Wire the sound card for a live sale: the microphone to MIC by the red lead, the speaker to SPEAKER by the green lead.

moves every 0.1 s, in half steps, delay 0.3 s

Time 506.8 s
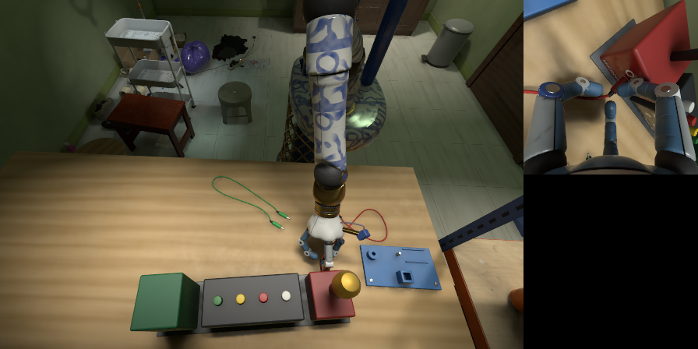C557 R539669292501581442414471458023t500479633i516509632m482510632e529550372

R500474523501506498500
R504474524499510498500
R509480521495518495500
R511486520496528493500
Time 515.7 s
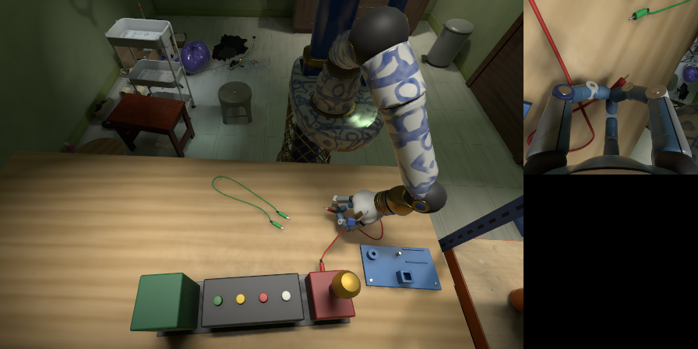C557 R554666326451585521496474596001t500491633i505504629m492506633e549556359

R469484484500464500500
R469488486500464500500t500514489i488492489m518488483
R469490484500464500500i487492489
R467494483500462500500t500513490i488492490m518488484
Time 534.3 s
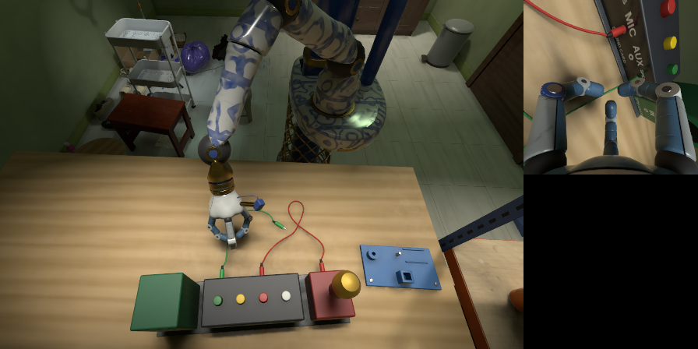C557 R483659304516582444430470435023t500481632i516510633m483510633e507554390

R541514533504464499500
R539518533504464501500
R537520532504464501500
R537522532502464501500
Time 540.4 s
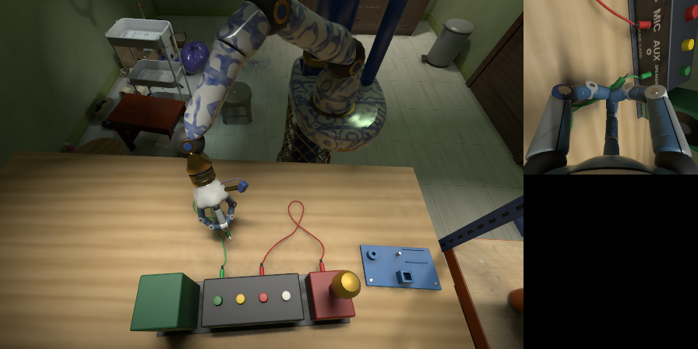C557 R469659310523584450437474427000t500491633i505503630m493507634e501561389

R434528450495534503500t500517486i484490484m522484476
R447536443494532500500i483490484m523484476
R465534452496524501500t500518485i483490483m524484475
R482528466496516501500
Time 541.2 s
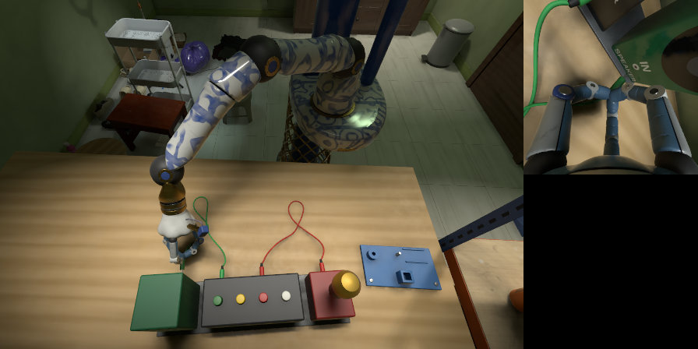C557 R446668292502582442414472458000t500492633i504503630m493507634e498580377

R501500498
R501500490498504501500
R502498484496506499500
R503498480496504499500
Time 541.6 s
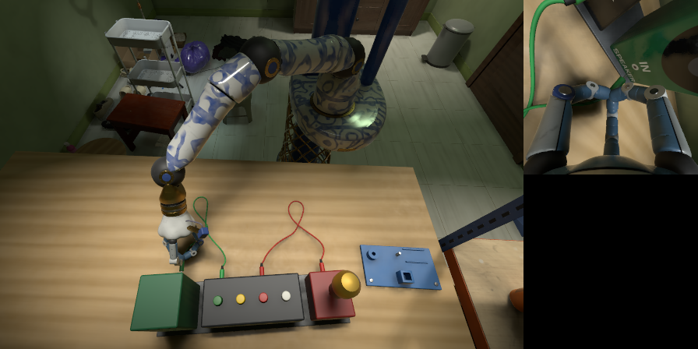C557 R446668292501581442414471458000t500491633i504503630m493507634e498580377

R501500480
R501500482
R502500484
R503498482i487492488m520486481
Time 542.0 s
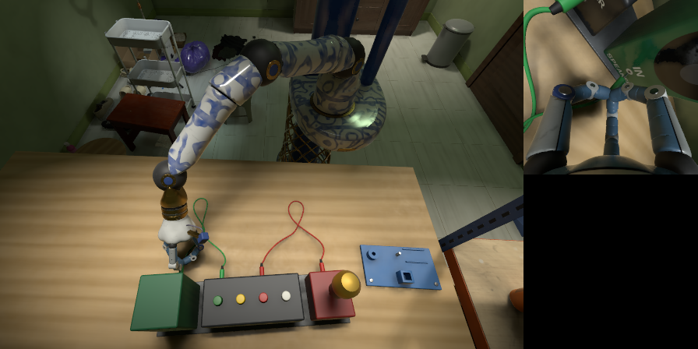C557 R446668288500580440413470461000t500491633i504503630m493507634e499581376

R504498478t500516487i485491486m521485478
R504500478t500518485i483490483m523484475
R504500476m524484474
R504500478
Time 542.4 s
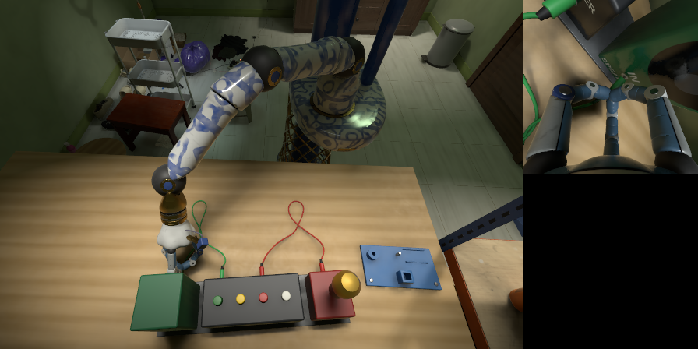C557 R446668285500580440413470461000t500491633i504503630m493507634e499584374

R504498486i483490483
R501500496t500519485
R500500506
R502498509
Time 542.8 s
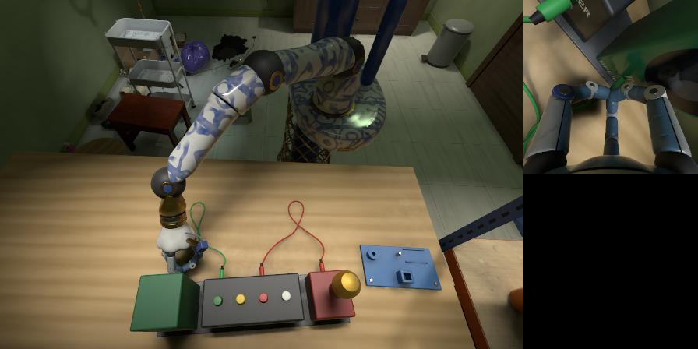C557 R446668284500580440413470461000t500491633i504503630m492507634e500585373

Rm524483474
Ri482489481
R501500504500500500500m525482473
hold
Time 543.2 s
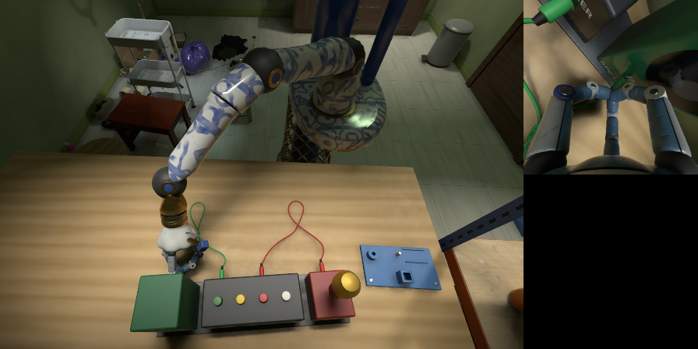C557 R447668284500580440413470461000t500492633i504503630m493508635e499583374

hold
Rt500519484
hold
R499498504t500518484i482489481m524483473
R499498502t500509490i490493489m515488482
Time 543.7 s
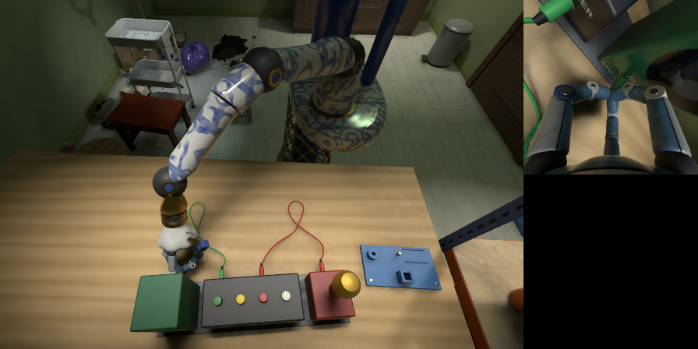C557 R447668284499580440413470461000t500492634i505503631m493507635e499583374

R500498500t500493497i507503498m496499493
Rt500480500i520511502m482507497
Rt500479502i521512504m480509499
R500498506t500481502m483508501
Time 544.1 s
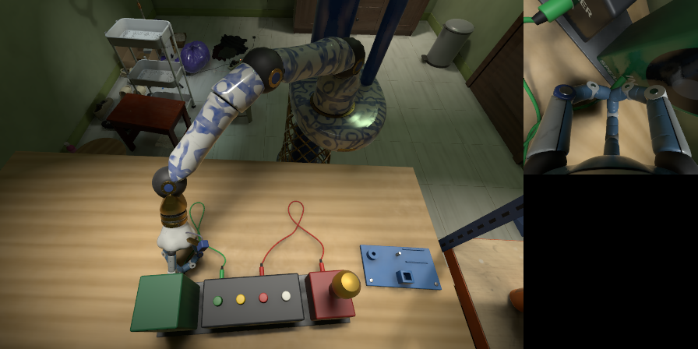C557 R447668284499580440413470461001t500491632i505503629m492507633e499584373

R501500502t500493501i512507502m493504501
R501498504t500499500i510506502
R500492508t500502499i510506502
R500482515i509505502
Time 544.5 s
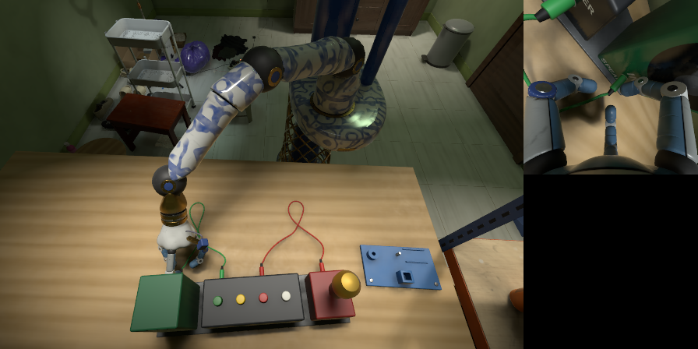C557 R446668285499580440413470461042t500468634i521512631m473515632e499583374

R497472520m501499500
R487456528i502501500
R473440532i497498500
R462426534i495497499
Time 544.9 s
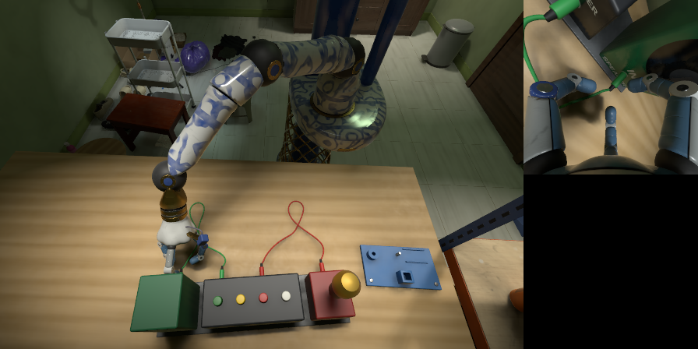C557 R447666288499580439413470461049t500469633i530518633m473516632e499580376

R454420534
R454420534
R459426531
R467442523
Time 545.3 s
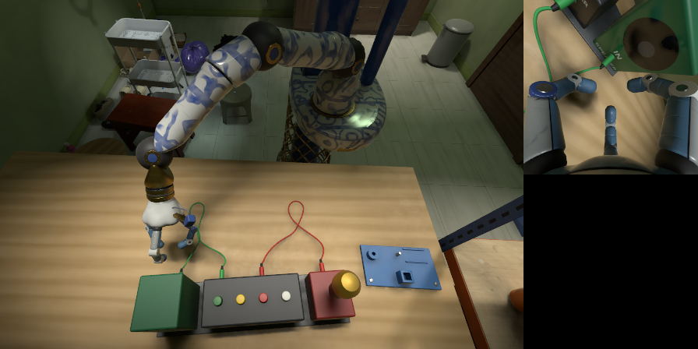C557 R438650296499580440413470461045t500470633i527516633m474515632e498573381

R478462515
R488482507
hold
hold
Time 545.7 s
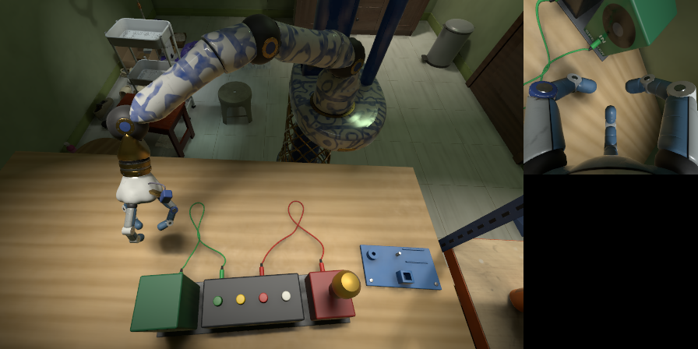C557 R432638301499580440413470461045t500470633i527515632m474515632e497572384

hold
hold
hold
hold
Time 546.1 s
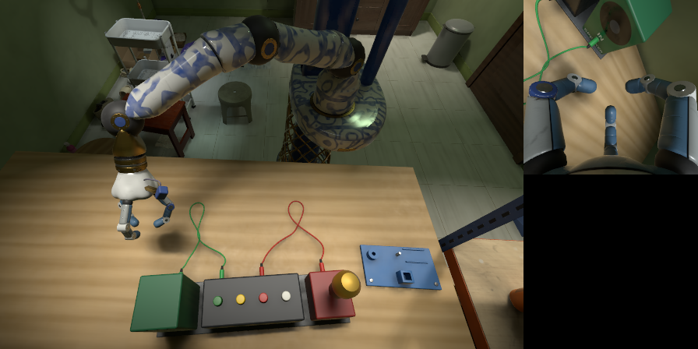C557 R431636301499580440413470461045t500470633i527515632m474515632e497572384

hold
hold
hold
hold
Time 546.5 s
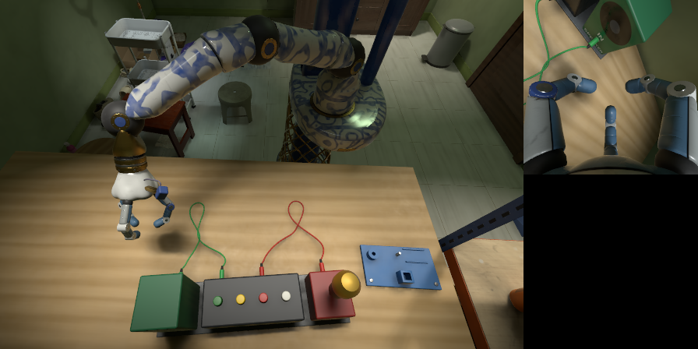C557 R431636301499580440413470461045t500470633i527515632m474515632e497572384

hold
hold
hold
hold
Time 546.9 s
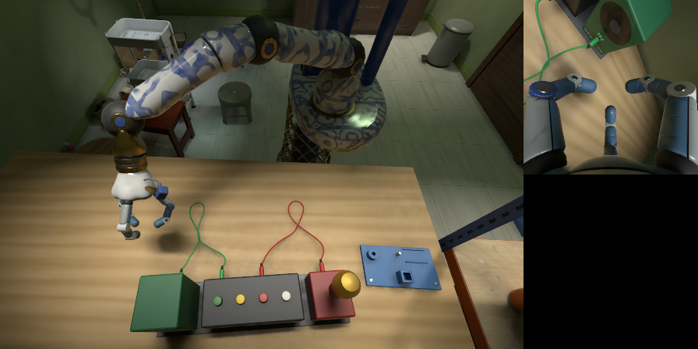C557 R431636301499580440413470461045t500470633i527515632m474515632e497572384

done
